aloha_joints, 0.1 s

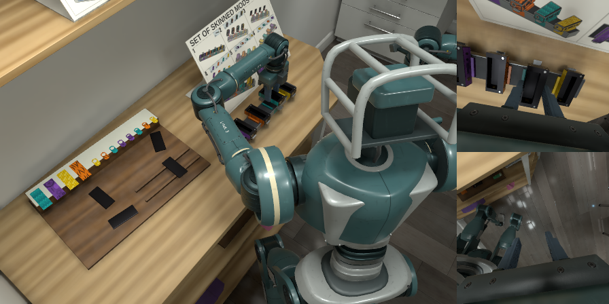R joints 148 67 -123 132 -62 93 30, 302 -262 1004, 0 0 -100, 49 -87 0, 50. L joints 87 17 -85 75 -94 93 97, 531 62 875, 0 1 -100, 65 -76 0, 37. Torso joints 305. Base. Camera -421 374 1876, 59 -9 -80, -20 -98 -3
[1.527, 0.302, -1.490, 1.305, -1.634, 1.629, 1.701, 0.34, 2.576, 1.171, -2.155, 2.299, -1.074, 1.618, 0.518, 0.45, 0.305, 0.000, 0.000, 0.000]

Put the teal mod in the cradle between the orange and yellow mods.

[1.517, 0.299, -1.488, 1.285, -1.624, 1.629, 1.686, 0.00, 2.575, 1.171, -2.155, 2.299, -1.074, 1.617, 0.518, 0.45, 0.305, 0.000, 0.000, 0.000]
